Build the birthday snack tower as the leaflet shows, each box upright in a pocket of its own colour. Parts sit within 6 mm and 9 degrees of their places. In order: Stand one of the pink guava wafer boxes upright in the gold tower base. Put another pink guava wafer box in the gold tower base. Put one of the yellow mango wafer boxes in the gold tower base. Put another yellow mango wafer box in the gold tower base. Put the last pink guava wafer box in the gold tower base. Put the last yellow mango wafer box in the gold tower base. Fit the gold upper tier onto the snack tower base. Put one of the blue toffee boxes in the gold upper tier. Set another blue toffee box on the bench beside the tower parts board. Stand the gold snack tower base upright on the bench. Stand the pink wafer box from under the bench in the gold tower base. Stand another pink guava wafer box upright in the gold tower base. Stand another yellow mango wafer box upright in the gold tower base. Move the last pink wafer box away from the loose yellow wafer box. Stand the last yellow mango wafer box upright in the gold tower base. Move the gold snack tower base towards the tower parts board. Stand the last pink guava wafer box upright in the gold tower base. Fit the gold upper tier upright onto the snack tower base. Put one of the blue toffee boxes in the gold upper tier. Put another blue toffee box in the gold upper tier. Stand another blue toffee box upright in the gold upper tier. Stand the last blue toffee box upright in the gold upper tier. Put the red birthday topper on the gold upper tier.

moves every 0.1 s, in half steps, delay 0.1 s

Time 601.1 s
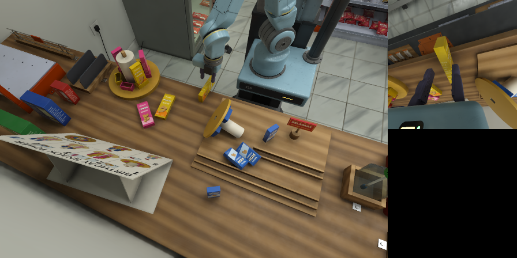C561 R504674401496600493588500453036e547559435

R496542502
R496538502
R495528503
R495520503
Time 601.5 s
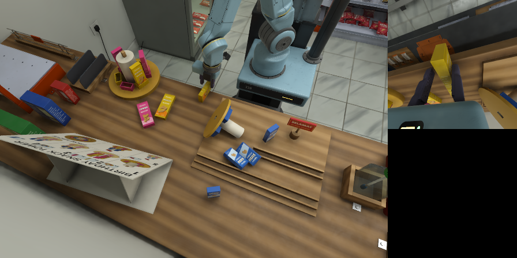C561 R503683401497600493588499453036e539562432

R498510501
R498504501
hold
hold
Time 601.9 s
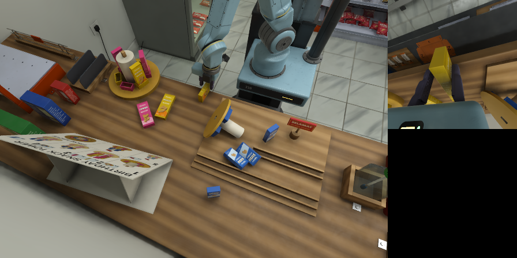C561 R502685402497600493588499453036e536563431

R500500500500500500464
hold
hold
hold
